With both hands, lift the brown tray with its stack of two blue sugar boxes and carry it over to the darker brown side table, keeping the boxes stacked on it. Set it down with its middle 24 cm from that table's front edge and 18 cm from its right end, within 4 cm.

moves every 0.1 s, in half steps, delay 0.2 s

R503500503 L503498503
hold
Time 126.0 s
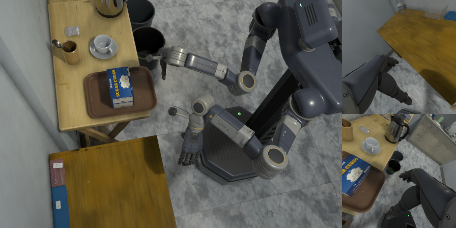C565 R518806450494599491484508598096t515488623i521606624m504606625r487607622l472604602e600780418 L540808355486599509505492600096t515512623i521394624m504394625r487393622l472396602e607753327

R500498503
R500498503 L500498503
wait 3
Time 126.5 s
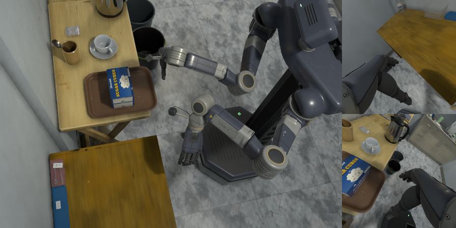C565 R518806450494599491484508598096t515488623i521606624m504606625r487607622l472604602e600780418 L540808355486599509505492600096t515512623i521394624m504394625r487393622l472396602e607753327

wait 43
Li499500500m500513500r500505501
Li496500500m500539491r500528499l501515506
Li495500500m501556468r501560477l505546502
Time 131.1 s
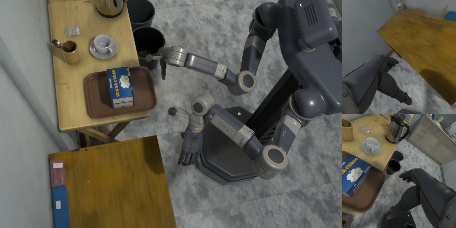C565 R518806450494599491484508598096t515488623i521606624m504606625r487607622l472604602e600780418 L540808355486599509505492600096t515512623i521394624m504397625r487394622l472396602e607753327

Li496500500m502545454r502558452l507562477
Lm502521461r505531448l506545454
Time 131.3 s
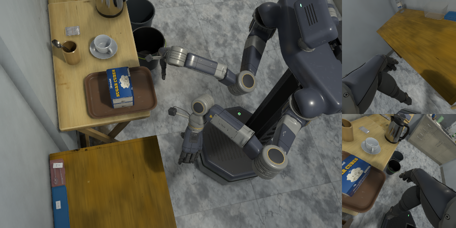C565 R518806450494599491484508598096t515488623i521606624m504606625r487607622l472604602e600780418 L540808355486599509505492600082t515512623i518394624m504435614r485428618l473417609e607753327

Lr502506469l504516459
Lr500500490l501501481
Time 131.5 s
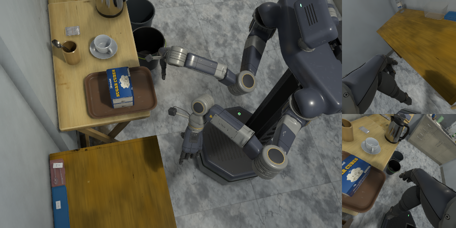C565 R518806450494599491484508598096t515488623i521606624m504606625r487607622l472604602e600780418 L540808355486599509505492600072t515512623i516395624m505455586r490459586l477455592e607753327

Lr500500498l501500497
Lr500500499l501500498
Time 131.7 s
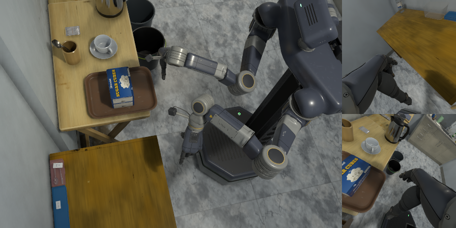C565 R518806450494599491484508598096t515488623i521606624m504606625r487607622l472604602e600780418 L540808355486599509505492600072t515512623i516395624m506456575r490460568l478461564e607753327

hold
Ll500500498
Ri499500500m500495500r500499500 Ll500500499
Ri497500500m500471496r500482501l500495503 Ll500500499
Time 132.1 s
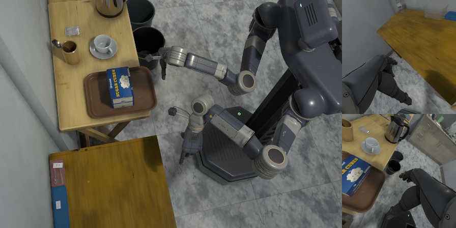C565 R518806450494599491484508598096t515488623i521606624m504606625r487607622l472604602e600780418 L540808355486599509505492600072t515512623i516395624m506456575r490460566l479461561e607753327

Ri495500500m501447477r501452490l503467506
Rm502448460r502438461l507440489
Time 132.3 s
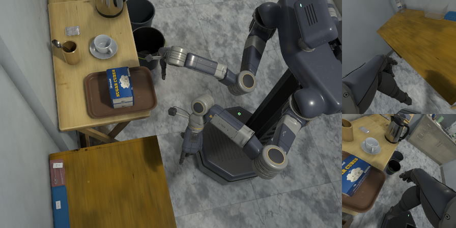C565 R518806450494599491484508598096t515488623i520606624m504602625r487605622l472604602e600780418 L540808355486599509505492600072t515512623i516395624m506456575r490460566l479461560e607753327

Ri497500500m502470456r502458450l507444460
Rr501484463l502472455
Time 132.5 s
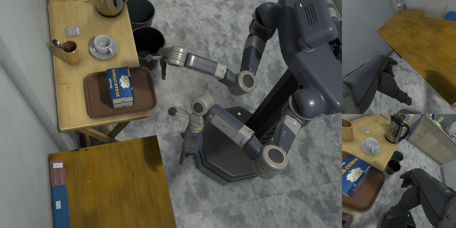C565 R518806450494599491484508598076t515488623i517604624m505553602r488556608l476567607e600780418 L540808355486599509505492600072t515512623i516395624m506456575r490460566l479461560e607753327

Rm500499489r501498482l501495473
Rm500500497
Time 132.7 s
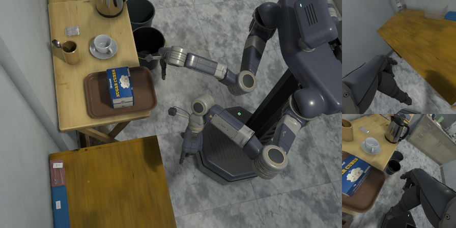C565 R518806450494599491484508598072t515488623i515605624m506544577r490540574l479537571e600780418 L540808355486599509505492600072t515512623i516395624m506456575r490460566l479461560e607753327

Rr500500495l501500498
Rr500500498l501500498
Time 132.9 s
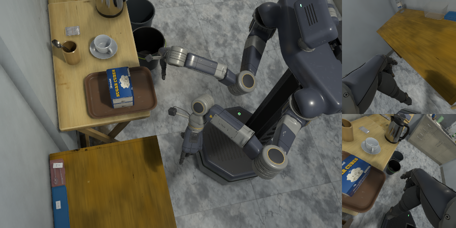C565 R518806450494599491484508598072t515488623i515605624m506544575r490540570l478538564e600780418 L540808355486599509505492600072t515512623i516395624m506456575r490460566l479461560e607753327

Rt500502501i500494502r500501498l500501497 Lt500498501i499506502
R499500507499496502500t500505501i500492501 L497500510500502503500t500495501i499508501
R493502515496490505500i500493501 L491500521502506504500t500495501
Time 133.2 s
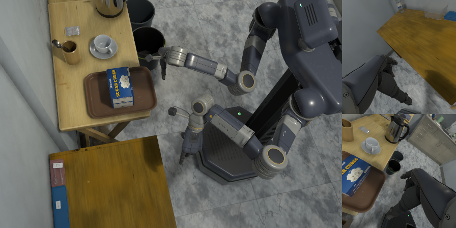C565 R518806450494599491484508598072t515488623i515605624m506544575r490540567l479538562e600780418 L540808355486599509505492600072t515512623i516395624m506456575r490460566l479461560e607753327

R484504526492482506500t500507501 L481502539505514507500t500493501
R472508537488472508500t500508502i500495501m500500499l500500499 L468506557507522511500t500492502i500506501m500500499r500500499l500500499
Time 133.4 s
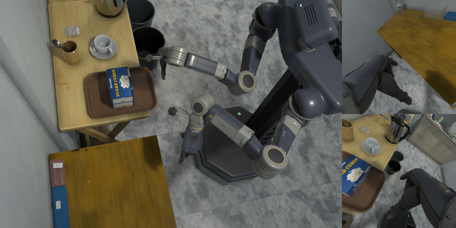C565 R518806451493599490482508598065t515490624i515598626m506544575r490541566l479539560e600781418 L539808357485598509506492599065t515510624i515402625m506456575r490460566l479461560e606753328

R467512543485468511500t500500501i500501500m500499500 L462510567507524514500t500500501i500500501e477512515
R469512544486466514500t500500501i500497501 L461510569507524514500t500500501i500503501
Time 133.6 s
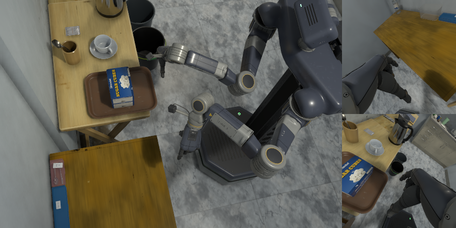C565 R516807452492599488476510597063t515493624i515597625m506544575r490541566l479539560e600781418 L537809360484598511511490599062t515507624i515403625m506456575r490460566l479461560e605754328

R470512543487466513500t500508502i500489501m500500498r500500498l501500498e481490507 L462510567510526513500t500494501i501509501m500500498r500500498l500499498
R468514541487468513500t500519502i501479501m500500497r500500497l501500497e473482511 L464512566510526513500t500482502i501520501m500500497r500500497l501500497
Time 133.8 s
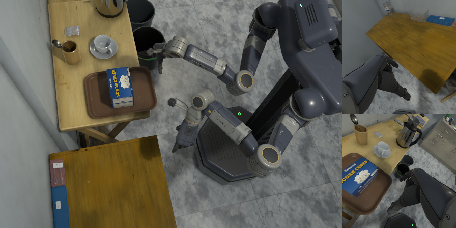C565 R511808458489597479461515591059t515496625i515596626m506543574r490541566l478539559e597780419 L532810369479596517522488597059t515504625i515404626m506456574r490460566l479461559e601756331

R468516541487468513500t500523502i501477500m500500497r500500497 L462514565508524515500t500475502i501526500m500500497r500500497l501499497
R467518543487466513500t500489497i500514498m500500502r500500502l500500502 L461516566508524515500t500509498i500487498m500500502r500500502l500500502
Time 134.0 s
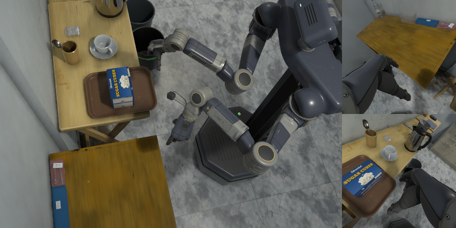C565 R509809461488596475452517586055t515498626i515591627m506543574r490541565l479539559e596779419 L528811375477595521530486594055t515502626i515408626m506456573r490460565l479461559e600757331

R467518543487466513500t500486498i499516499r500500502l500500502 L461514566508524512500t500516497r500500502l500500502e479524516
R468520541487466513500t500487497i499517498r500500502 L462516565508524512500e479520519
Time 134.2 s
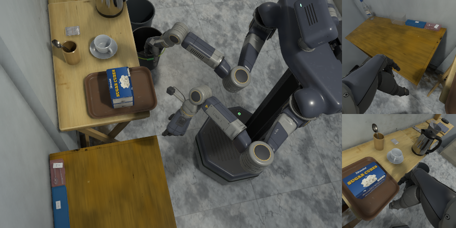C565 R505811465487594468441519579032t515513628i516576627m506543572r490540563l479539557e593777421 L524813382475593526540485591033t515488627i516424627m506456571r490460563l479461556e598760333

R470520540485466511500t500495498i500507499r500500501l500500501 L462518565508526515500i500494499r500500501l500500501e481522520
R470520540485466511500t500497499 L462518565508526515500
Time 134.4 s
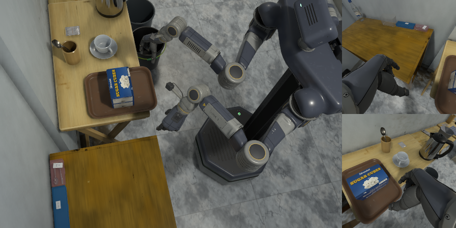C565 R500814470488591460428519567052t515500626i515591626m506543574r490540565l479539559e584774426 L518815391473590533551484585055t515501625i515406626m506456574r490460565l479461558e594763336

R468520539486466514500i500503500 L463518563508524515500
R468522539486466514500 L463518563510524513500
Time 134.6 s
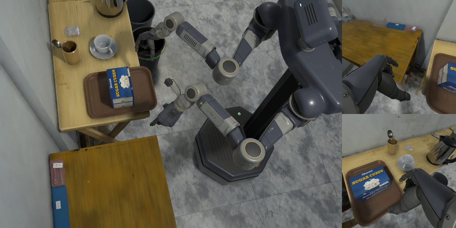C565 R497816473489589456422520559055t515499625i515594625m506543574r490540565l479539559e581774429 L515817396472588537557484580059t515503625i515403625m506456574r490460565l479461559e593765337

R471524538487466513500 L463520563510524513500e481530523
R469524537487466513500 L462520562508524515500
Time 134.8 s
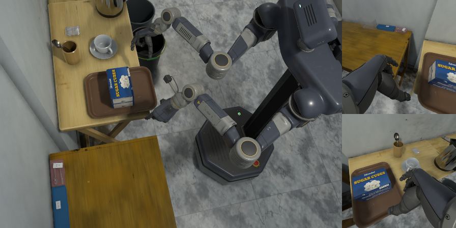C565 R493818478491585448412518544059t515497624i515597625m506543574r490540566l479539560e570774439 L510819405471585544567485572059t515504624i515403625m506456574r490460566l479461559e590770341

R474522531488472511500 L468520554507522514500
R481518526491478508500 L476518542505516509500
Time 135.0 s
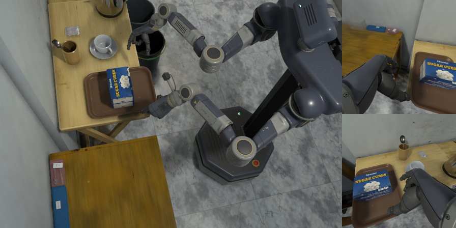C565 R490820481494583444408517534059t515496624i515598625m506543574r490540566l479539560e567774443 L506821411472583549573485567059t515504624i515403625m506456574r490460566l479461559e589772342

R487510515493484505500 L484510528505510507500
R494504511496490505500 L492504516503508505500e494506511
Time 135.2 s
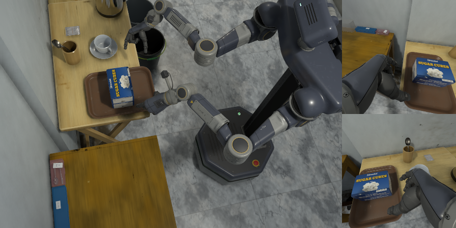C565 R487823485497580440404514523059t515496624i515598625m506543574r490540566l479539560e562775452 L502823417472580553579487560059t515504624i515403625m506456574r490460566l479461559e587775345

R500502503 L498500506
R503500500 L502498501
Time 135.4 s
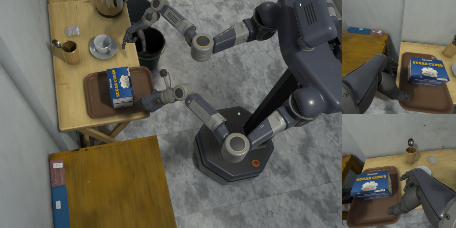C565 R485825487500578437402512515059t515496624i515598625m506543574r490540566l479539560e559776458 L500825422473578556582488556059t515504624i515403625m506456574r490460566l479461559e586777347

hold
hold
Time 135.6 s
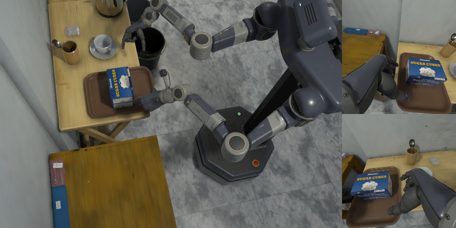C565 R485825487500578437402511514059t515496624i515598625m506543574r490540566l479539560e559776458 L499825422473578556583489555059t515504624i515403625m506456574r490460566l479461559e586777347

hold
hold
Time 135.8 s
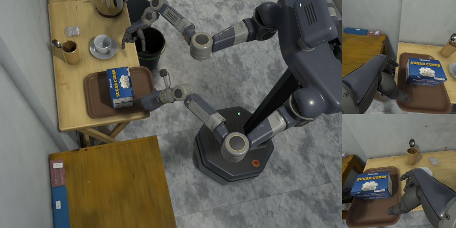C565 R485825487500578437402511514059t515496624i515598625m506543574r490540566l479539560e559776458 L499825422473578557583489555059t515504624i515403625m506456574r490460566l479461559e586777347

hold
R504496498 L506498499
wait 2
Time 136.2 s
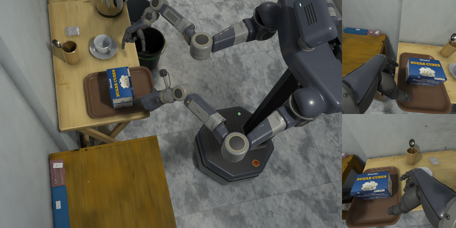C565 R485825487500578437402511514059t515496624i515598625m506543574r490540566l479539560e559776458 L499825422473578557583489555059t515504624i515403625m506456574r490460566l479461559e586777347

hold
hold
hold
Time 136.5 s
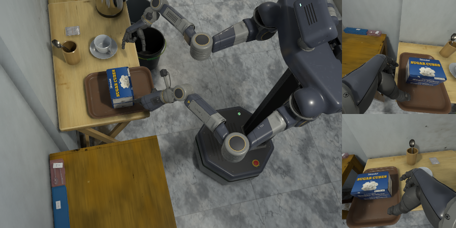C565 R485825487500578437402511514059t515496624i515598625m506543574r490540566l479539560e559776458 L500825422473578556583489555059t515504624i515403625m506456574r490460566l479461559e586777347

hold
R503506500e499504504 L503504500e499508502
R503520500e499516504 L503518500e499522502
R503534500e499532504 L501534498e499534502
R503542500e499542504 L501544498e499542502
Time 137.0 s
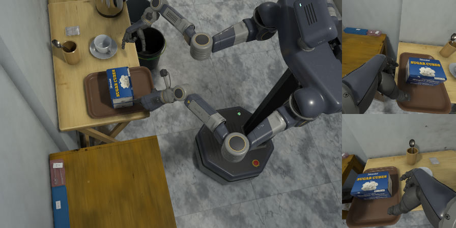C565 R485826487500578437402511514059t515496624i515598625m506543574r490540566l479539560e559777458 L500826422473578556583489555059t515504624i515403625m506456574r490460566l479461559e586779347

R502540501e499540504 L503540500e499540502
R503536500e499538504 L503536500e499538502
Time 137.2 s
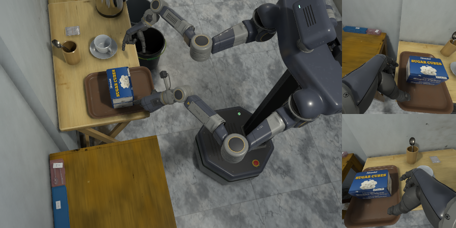C565 R485830487500578437402512514059t515496624i515598625m506543574r490540566l479539560e559782458 L500830422473578556583489555059t515504624i515403625m506456574r490460566l479461559e586783347

R503528500e499534502 L503528500e499534502
R503532500e499538502 L503532500e499538502
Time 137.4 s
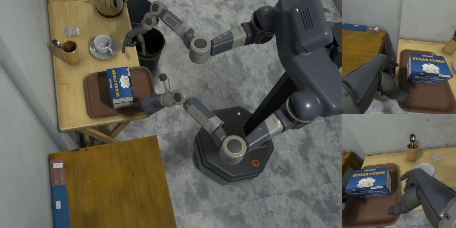C565 R485835487500578437402512514059t515496624i515598625m506543574r490540566l479539560e559786458 L500835422473578556583489555059t515504624i515403625m506456574r490460566l479461559e586787347

R501540498e499544502 L503542500e499544502
R501542498e499546502 L502544501e499546502
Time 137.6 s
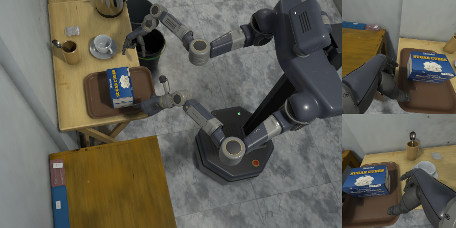C565 R485838487500578437402511514059t515496624i515598625m506543574r490540566l479539560e559788458 L500838422473578556583489555059t515504624i515403625m506456574r490460566l479461559e586789347

R503542500e499546502 L502542501e499546502
R503540500e499546502 L503538500e499544502
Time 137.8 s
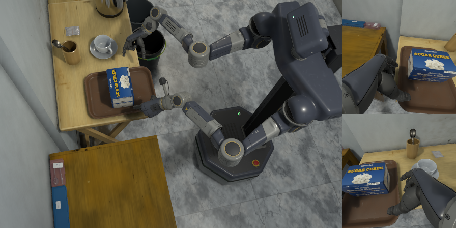C565 R485844487500578437402511514059t515496624i515598625m506543574r490540566l479539560e559795458 L500844422473578556583489555059t515504624i515403625m506456574r490460566l479461559e586796347

R503532500e499540502 L503530500e500540500
R503518500e500524500 L501518498
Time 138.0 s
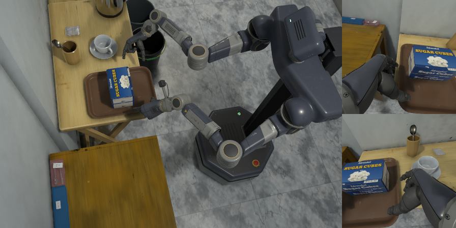C565 R485848487500578437402512514059t515496624i515598625m506543574r490540566l479539560e559800458 L500848422473578557583489555059t515504624i515403625m506456574r490460566l479461559e586801347

R503504500e500508500
Re499502504 Le499500502
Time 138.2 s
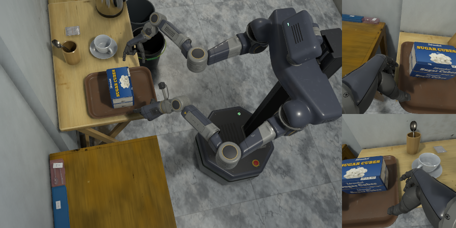C565 R485852487500578437402512514059t515496624i515598625m506543574r490540566l479539560e559803458 L500852422473578557583489555059t515504624i515403625m506456574r490460566l479461559e586804347

hold
hold
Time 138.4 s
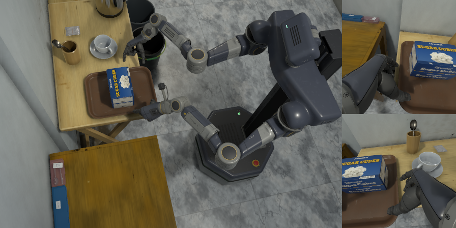C565 R485852487500578437402511514059t515496624i515598625m506543574r490540566l479539560e559803458 L500852422473578557583489555059t515504624i515403625m506456574r490460566l479461559e586805347

hold
hold
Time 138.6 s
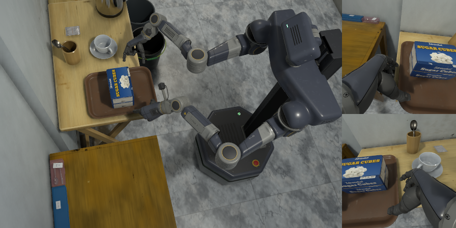C565 R485852487500578437402511514059t515496624i515598625m506543574r490540566l479539560e559803458 L500852422473578557583489555059t515504624i515403625m506456574r490460566l479461559e586804347

L503498500
hold
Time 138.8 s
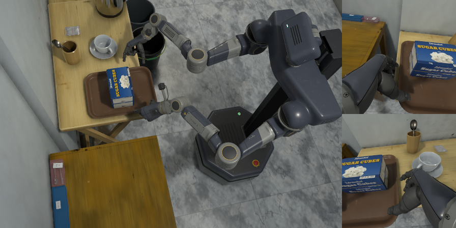C565 R485852487500578437402511514059t515496624i515598625m506543574r490540566l479539560e559803458 L500852422473578556583489555059t515504624i515403625m506456574r490460566l479461559e586804347

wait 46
R500510497 L501512498
R499524494 L498526499501500498500
R498538493 L497538497
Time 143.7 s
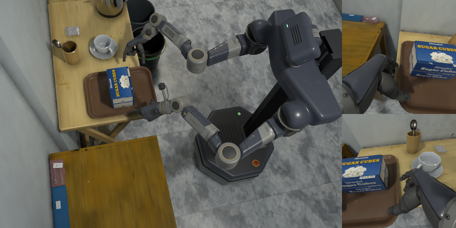C565 R485852487500578437402511514059t515496624i515598625m506543574r490540566l479539560e559803458 L500852422473578557583489555059t515504624i515403625m506456574r490460566l479461559e586805347

R498546493 L497546500
R499546494 L499546502e498522509
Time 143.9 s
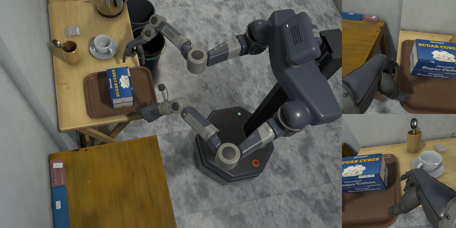C565 R485856487500578437402512514059t515496624i515598625m506543574r490540566l479539560e559806458 L499856422473578557583488555059t515504624i515403625m506456574r490460566l479461559e586807348

R503540497 L500540503
R504528495 L502528504
